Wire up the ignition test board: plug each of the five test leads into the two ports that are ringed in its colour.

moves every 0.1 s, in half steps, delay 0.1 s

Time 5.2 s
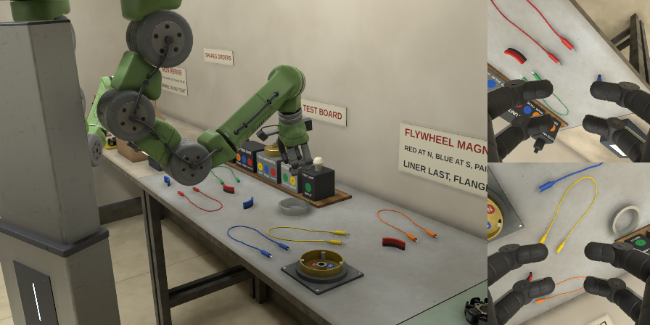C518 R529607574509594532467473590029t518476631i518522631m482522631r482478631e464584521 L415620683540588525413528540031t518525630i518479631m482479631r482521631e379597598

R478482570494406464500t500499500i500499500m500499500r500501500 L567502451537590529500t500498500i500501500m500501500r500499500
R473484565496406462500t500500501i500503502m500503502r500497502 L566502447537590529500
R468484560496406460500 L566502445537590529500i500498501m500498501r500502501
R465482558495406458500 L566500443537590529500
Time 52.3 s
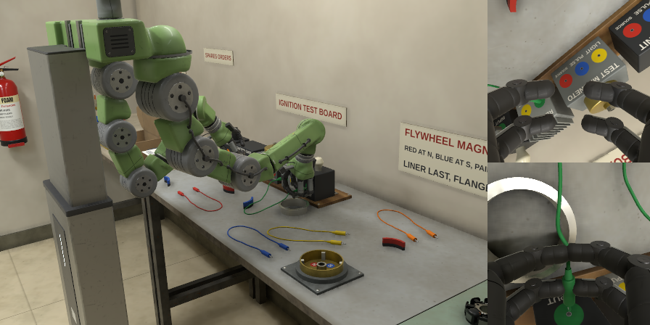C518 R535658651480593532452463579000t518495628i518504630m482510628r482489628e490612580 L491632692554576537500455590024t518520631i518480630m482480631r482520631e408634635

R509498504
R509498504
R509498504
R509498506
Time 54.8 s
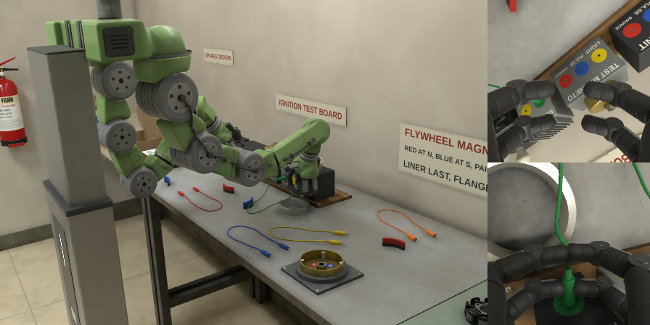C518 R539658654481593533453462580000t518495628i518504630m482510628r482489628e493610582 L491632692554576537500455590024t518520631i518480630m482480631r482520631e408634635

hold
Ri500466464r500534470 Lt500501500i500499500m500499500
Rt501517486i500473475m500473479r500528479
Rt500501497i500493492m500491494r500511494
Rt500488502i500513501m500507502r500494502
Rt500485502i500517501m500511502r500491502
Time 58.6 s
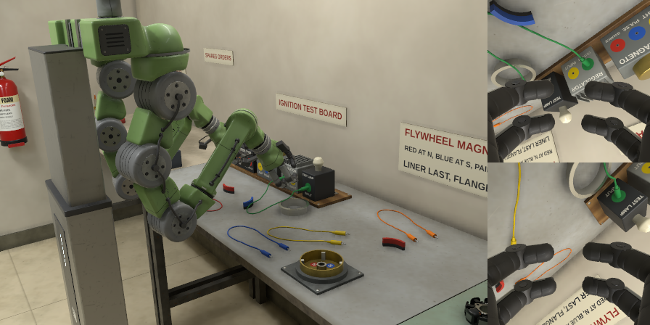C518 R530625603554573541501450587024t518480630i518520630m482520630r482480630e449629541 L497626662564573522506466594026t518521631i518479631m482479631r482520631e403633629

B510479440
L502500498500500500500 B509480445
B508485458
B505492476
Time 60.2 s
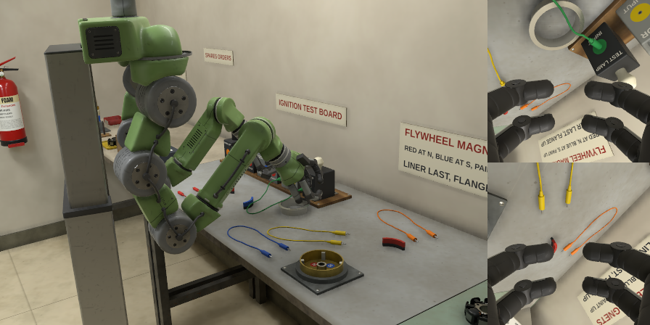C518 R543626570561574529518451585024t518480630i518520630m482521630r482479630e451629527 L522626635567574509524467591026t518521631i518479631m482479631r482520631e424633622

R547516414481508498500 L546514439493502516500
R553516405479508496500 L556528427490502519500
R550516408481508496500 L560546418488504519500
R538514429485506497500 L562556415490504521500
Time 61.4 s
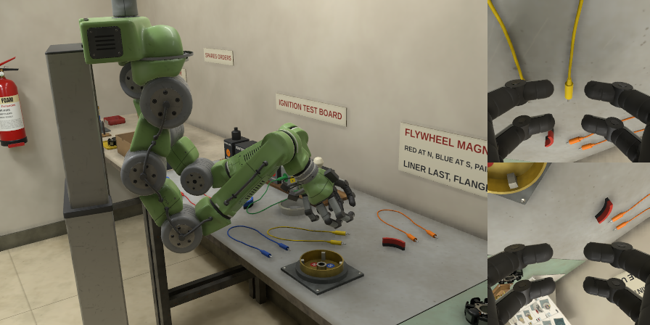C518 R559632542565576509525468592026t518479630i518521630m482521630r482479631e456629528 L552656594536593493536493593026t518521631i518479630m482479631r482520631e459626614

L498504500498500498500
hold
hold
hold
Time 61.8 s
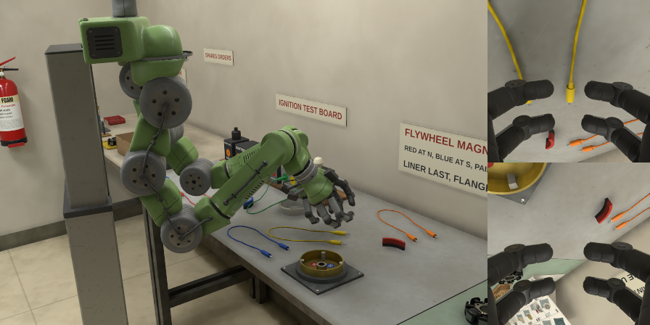C518 R559631542565576509525468592026t518479630i518521630m482521630r482479631e455629528 L552657594537593492536494593026t518521631i518479630m482479631r482520631e459627615

hold
L502502502502500508500
L508508500504500520500
L516518499506500529500
L520528498507500535500
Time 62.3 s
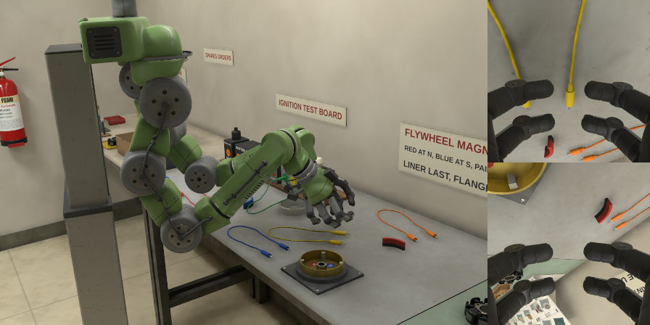C518 R558631542565575509525468592026t518479630i518521630m482521630r482479631e456629528 L553658594528596493536496593026t518521631i518479630m482479631r482520631e463624614

L520532498508498537500
L516532499509498535500
R496498501 L508530500507500523500
L502530500502500510500
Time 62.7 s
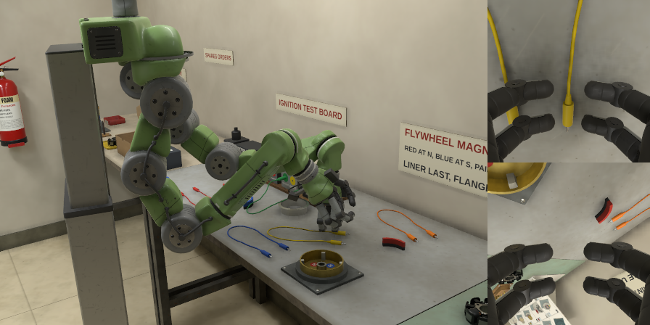C518 R559632542565576509525468592026t518479630i518521630m482521630r482479631e456629528 L557666593502600500536499593026t518521631i518479630m482479631r482520631e479614610

L498524500
L497514503
hold
hold
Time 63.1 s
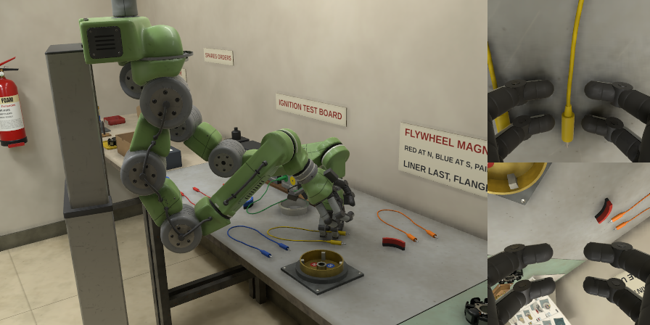C518 R558631542565575509525468592026t518479630i518521630m482521630r482479631e455629528 L557670593500600500536500593026t518521631i518479630m482479631r482520631e482611610

Lr500501500
hold
Lt500497500i500503500m500503500r500497500
Lt500495500i500505500m500505500r500495500
L498500500
Lt500497500i500505500m500505500r500495500
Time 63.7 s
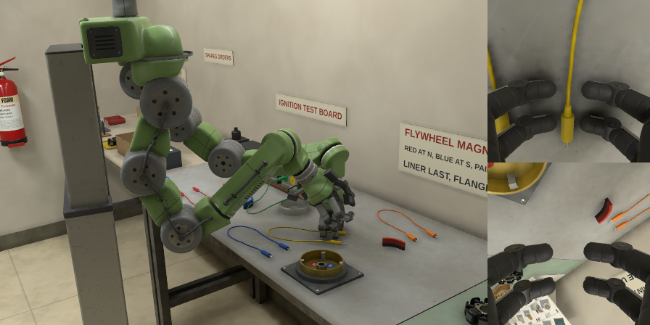C518 R558631542565576509525468592026t518479630i518521630m482521630r482479631e455629528 L557670593500600500536500593021t518518631i518481630m482482631r482518631e482612610

Lt500498500i500505500m500505500r500495500
Lt500498500i500505500m500505500r500495500
Lt500497500i500505500m500505500r500495500
Lt500496500i500505500m500499500r500500501
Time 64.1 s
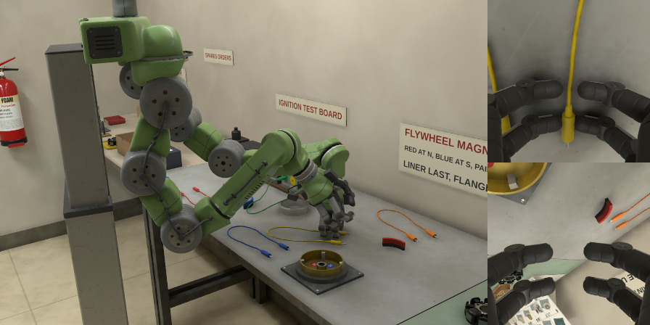C518 R558631542565576509525468592026t518479630i518521630m482521630r482479631e455629528 L557670593500600500536500593011t518514631i518488630m482487631r482513631e482612610

Lt500496500i500505500m500499500r500501500
Lt500496500i500505500
Lt500496500i500505500
Lt500496500i500505500
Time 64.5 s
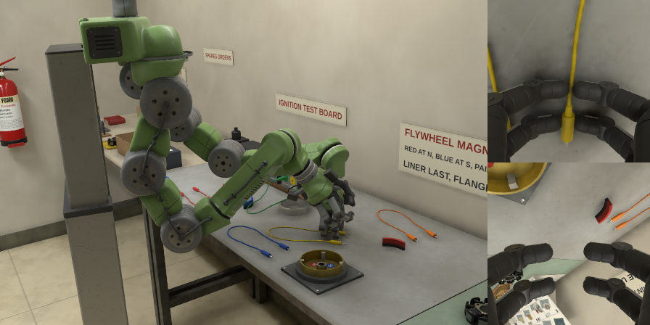C518 R558631542565576509525468592026t518479630i518521630m482521630r482479631e455629528 L557670593500600500536500593002t518510631i518492631m482486631r482513631e482612610

Lt500496500i500505500
Lt500495500i500506500
Lt500490493i500516489m500516491r500484491
Lt500480483i500529473m500529477r500470477
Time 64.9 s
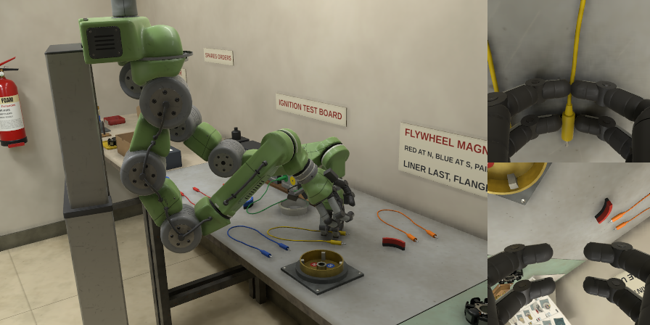C518 R558631542565575509525468592026t518479630i518521630m482521630r482479631e455629528 L557670593500600500536500593000t518508632i518494632m482487631r482513631e482611610

Lt500473474i500536458m500536465r500464465
L498496500i500534462m500535467r500465467
L498486500t501476478
L498466500t502477479i500534464
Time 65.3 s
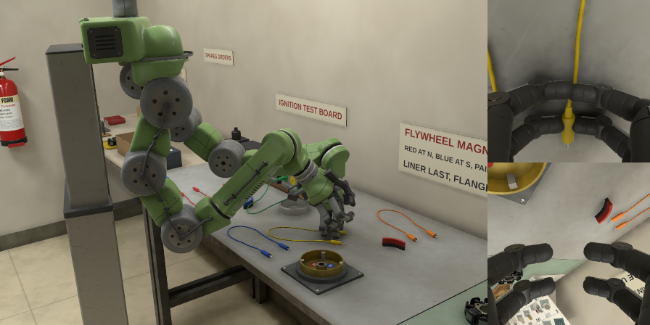C518 R559632542565576509525468592026t518479630i518521630m482521630r482479631e455629528 L557670593500600500536500593000t517505629i518497629m482490629r482510629e482612610

L497450503m500534468
L490440510499500494500
R497500503 L482438522495500487500
R494504509500500502500 L468448542493500477500
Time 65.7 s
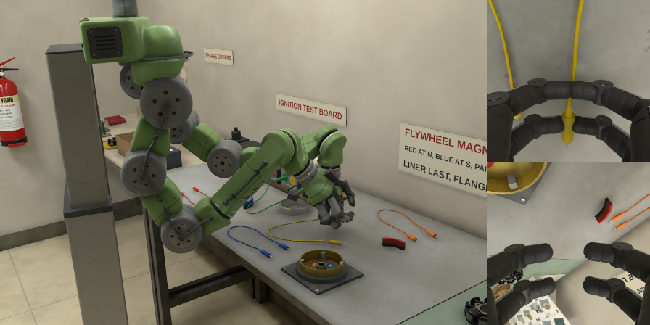C518 R559632542565576509525468592026t518479630i518521630m482521630r482479631e455629528 L556659595504600499536499593000t519505629i518496629m482490629r482510629e481612610

R490512522501498506500 L455460559489500468500
R483530546503498514500 L447470566488500462500
R476548569505498522500 L445476569487500460500
R470560582505496525500 L447480566487500460500
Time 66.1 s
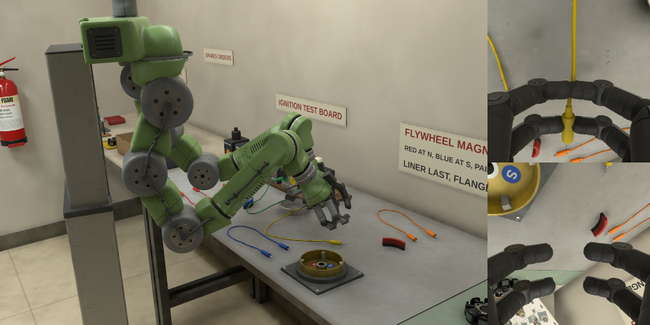C518 R556637549559580511526469591026t518479630i518521630m482521630r482479631e456629529 L548651606528596491536498593000t519505629i518496629m482490629r482510629e464623618

R469564586506496527500 L452484561488500462500
R471564586506496527500 L462488545492500471500
R472560582506496527500 L477492527496500482500
R478546562505496522500 L488496513498500492500
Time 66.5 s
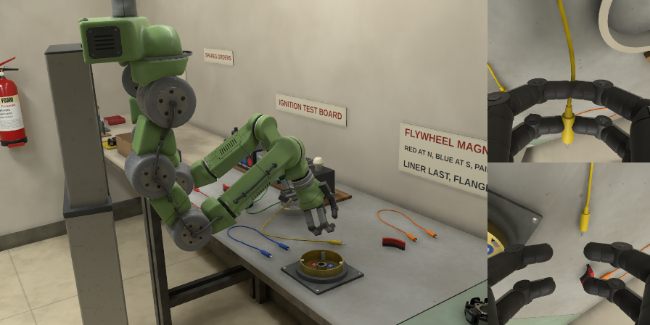C518 R550649566544589514529471591026t518479630i518521630m482521630r482479631e460629530 L540648617549586484535497594000t519505629i518496629m482490629r482510629e442632623

R486530540503498514500
R492514518
R495502505502498502500 Lt499477478
hold
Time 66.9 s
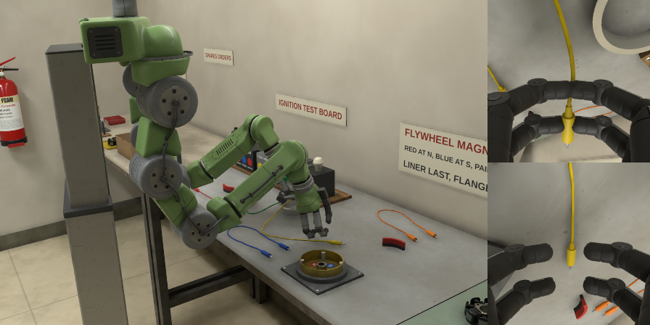C518 R547657576534593517531472591026t518479630i518521630m482521630r482479631e463629533 L539647618552584484535497594000t519505629i518496629m482490629r482510629e439632624

hold
Lt502477478
hold
hold
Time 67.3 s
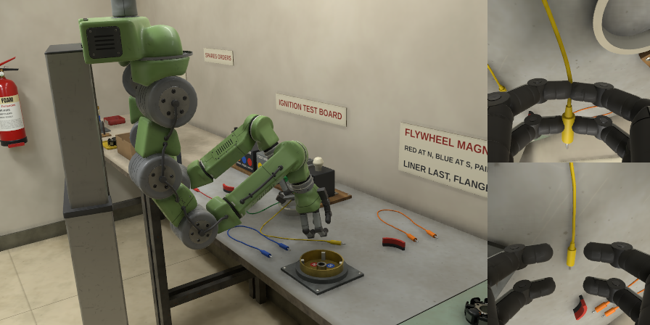C518 R547657575534593517531472591026t518479630i518521630m482521630r482479631e463629533 L539647618552584484535496594000t518506630i518496629m482490629r482510629e439632624

Lt499475478
Lt498475479
hold
Lt500476477
hold
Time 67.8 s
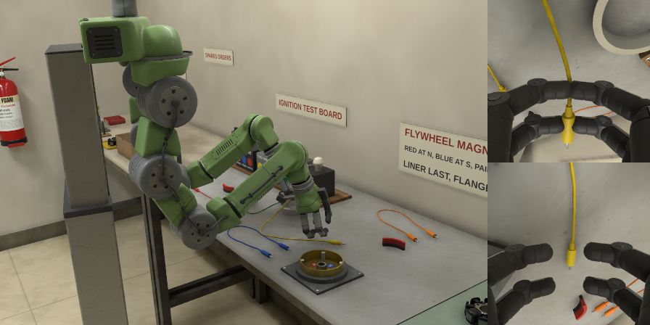C518 R547656575534593517531472591026t518479630i518521630m482521630r482479631e463629533 L539647618552584484535497594000t519506630i518496630m482490629r482510629e440632624

hold
hold
Lt499476478
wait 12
R505504503496502509500
R509512506492504518500
R516520509487504527500
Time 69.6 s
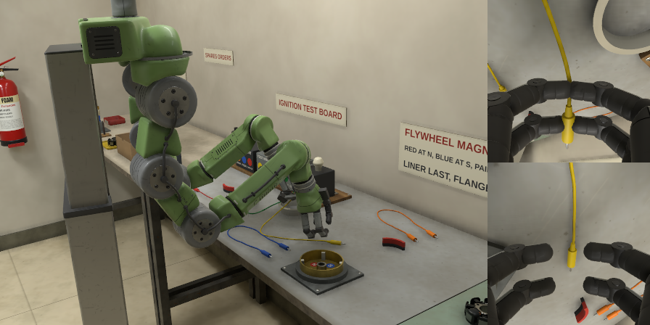C518 R547657576530594515533475591026t518479630i518521630m482521630r482479631e464629533 L539647618552584484535496594000t518505630i518496630m482490629r482510629e440632624

R521530512484504532500
R523532513483504534500
R519532510484504532500
R509530506490502521500
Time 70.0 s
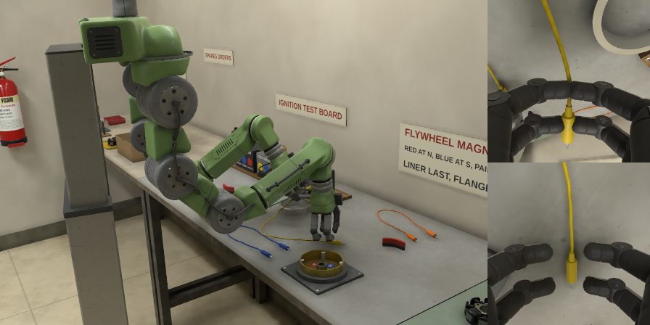C518 R552664578507600504539494592026t518479630i518521630m482521630r482479631e479624541 L539647618552584484535496594000t518505630i518496630m482490629r482510629e440632624

R503530503496502509500 Lt501476477
R498522500 L498498498
R498514498
hold
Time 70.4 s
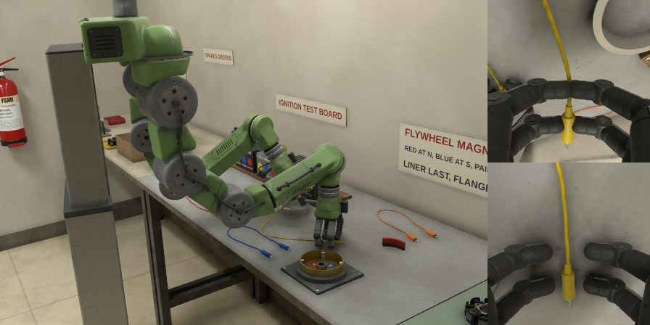C518 R552670579500600500541500591026t518479630i518521630m482521630r482479631e485622544 L539647618552584484535496594000t519506630i518496630m482490629r482510629e439632623

Lt499476478
hold
hold
Rr500500501 Lt499476477i500535462
Rm500500501 Lm500535468
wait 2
R498502500t500505500i500495500m500495500r500505500 Lt501475477
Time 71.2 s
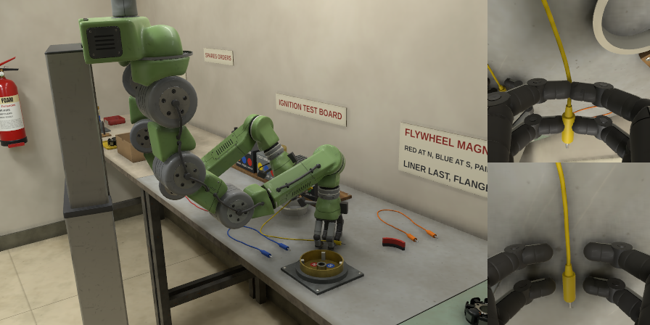C518 R552670578500600500541500591025t518479630i518521630m482521630r482479630e485622544 L539647618552584484535497594000t517506630i518496630m482490629r482510629e440632624

hold
Rm500495500r500505500
Rt500503500i500495500m500495500r500505500
Rm500495500
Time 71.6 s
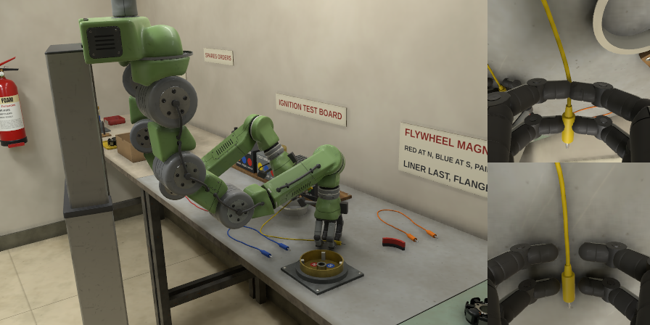C518 R552670579500600500541500591016t518484630i518516630m482516630r482484630e485622544 L539647618552584484535497594000t517505630i518495630m482490629r482510629e440632624

Rt500502500i500496500m500496500r500504500
Rt500503501i500496501m500496501r500504501
Rt500503501i500496501m500501501r500499501
Rt500504500i500495500m500501500r500499500
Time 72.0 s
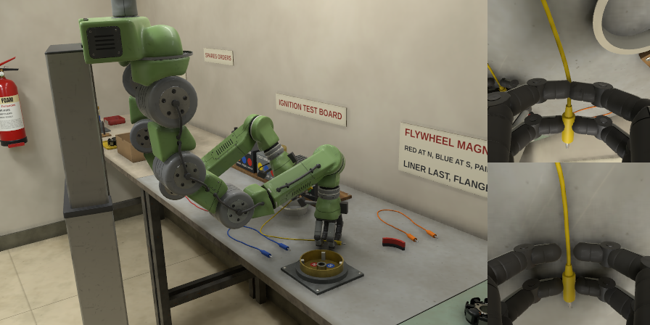C518 R552670579500600500541500591009t518487630i518512630m482513630r482487630e485622544 L539647618552584484535497594000t517505630i518495630m482490629r482510629e440632624

Rt500504500i500495500
Rt500504500i500495500
Rt500504500i500495500
Rt500504500i500495500
Ri500494499
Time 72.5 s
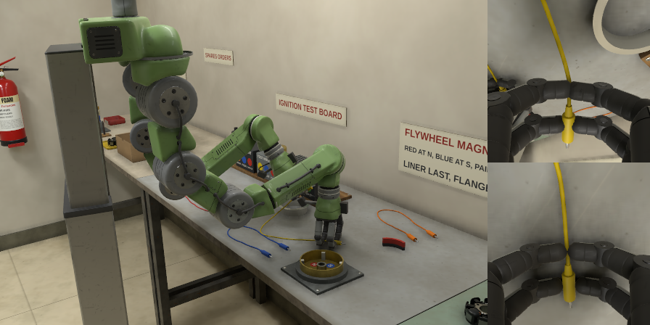C518 R552670579500600500541500591000t518491631i518507631m482513630r482486630e485622544 L539647618552584484535497594000t517505630i518495630m482490629r482510629e440632624

Rt500504496i500491494m500492496r500508496
Rt500515488i500476481m500477484r500523484
Rt500523479i500467466m500467471r500533471
Rt500524478i500467464m500466468r500534468
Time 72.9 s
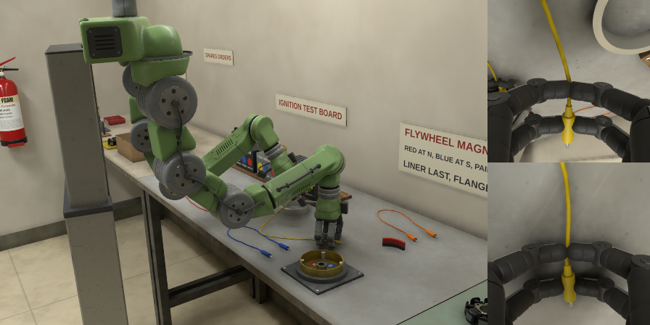C518 R552670579500600500541500591000t518494629i518504629m482511629r482489629e485622544 L539647618552584484535497594000t517505630i518495630m482490629r482510629e440632624

R498496498t500523479i500468465m500466469r500534469
R498492498i500467466m500466470r500534470
R500484500 L496496501500498498500
R500470500 L493492506500494498500
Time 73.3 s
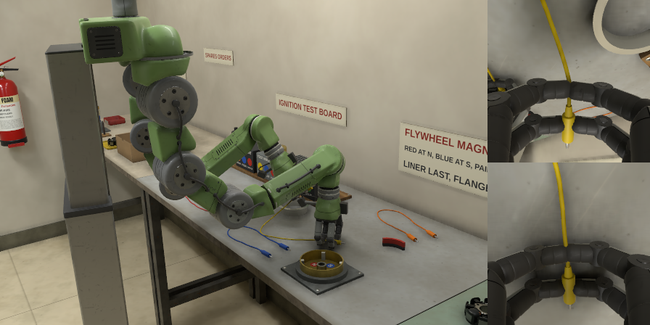C518 R552670578500600500541500591000t517495629i518503629m482510628r482489628e485622544 L539647618552584484535497594000t517505630i518495630m482490629r482510629e440632624

R498458498500498498500 L484484512498486498500
R496448499499496496500 L477474519497480497500
R489434496496488489500 L470466525495474495500
R482418494493478475500 L467460529494468493500
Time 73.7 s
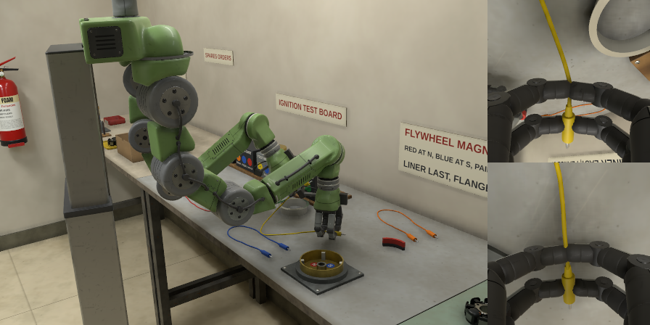C518 R552662578501600500539499592000t517495629i518503629m482510628r482489628e485620544 L536644621554583488526497596000t517505630i518495630m482490629r482510629e437633623

R476406491489470466500 L465458530494466493500
R473400487483464459500 L465458530492468491500
R470396486478460456500 L466458532492468490500
R470394486474460454500 L466460532492468490500
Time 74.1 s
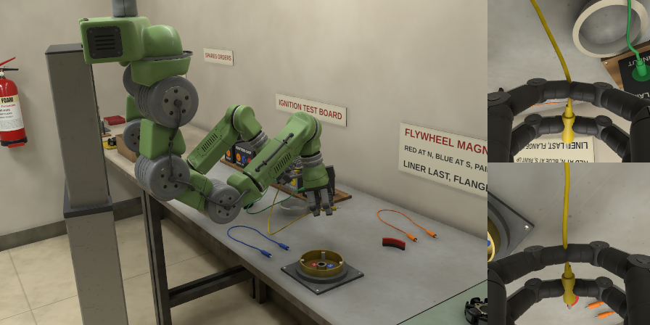C518 R548643576525597495519500598000t517495629i518503629m482510628r482489628e475618542 L530635628561579497503502600000t518505630i518495630m482490629r482510629e431633623

R471398488472462457500 L467462529492470491500
R473402487469466460500 L470466525492472491500
R479420488472474465500e464492483 L477474519494478491500
R484444491481482476500e475494487 L484482514497486495500
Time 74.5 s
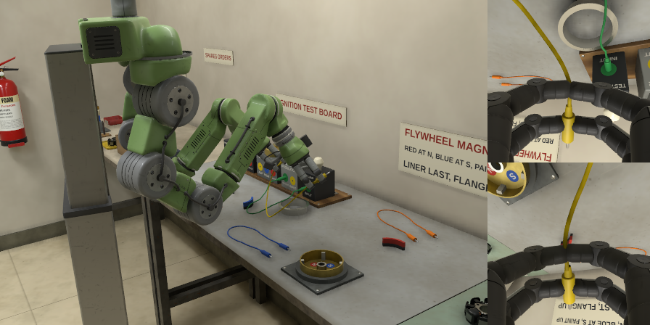C518 R543621574556582489494517598000t517495629i518503629m482510628r482489628e464617538 L523627634566575506481509598000t518505630i518495630m482490629r482510629e426633623

R491470496489490486500e486496493 L491490508499492496500
Re496498499
L500500498500500500500
L500498498
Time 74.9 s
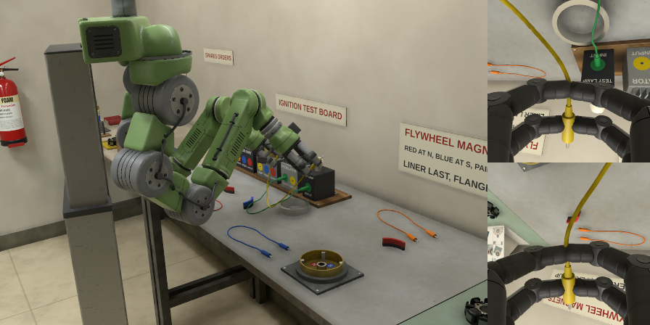C518 R542612572567573487488528595000t517495629i518503629m482510628r482489628e461616536 L521625637568573510474511596000t518505630i518495630m482490629r482510629e424633622

R498498498
hold
hold
hold
